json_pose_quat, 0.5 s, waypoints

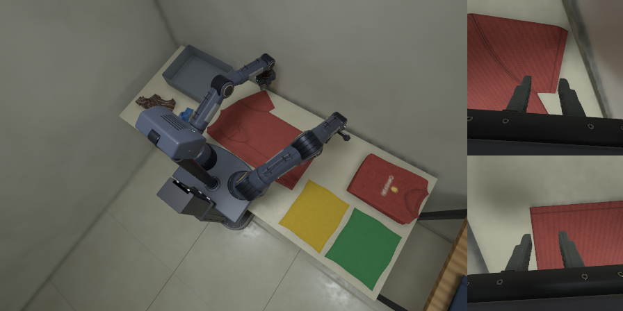R 548 -366 135, -1 1 -100, -100 0 1, 37. L 658 106 137, -4 2 -100, 86 -51 -5, 37. Base. Camera -46 -352 1341, 18 28 -94, 59 -80 -13
{"right": {"position": [0.548, -0.366, 0.135], "rotation": [0.000, 0.705, -0.709, -0.006], "gripper": 0.037}, "left": {"position": [0.658, 0.106, 0.137], "rotation": [0.018, -0.868, -0.497, 0.015], "gripper": 0.037}, "base": [0.000, 0.000, 0.000]}

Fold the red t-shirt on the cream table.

{"right": {"position": [0.561, -0.368, 0.017], "rotation": [0.000, 0.704, -0.710, -0.001]}, "left": {"position": [0.670, 0.103, 0.016], "rotation": [0.000, -0.873, -0.488, 0.000]}}
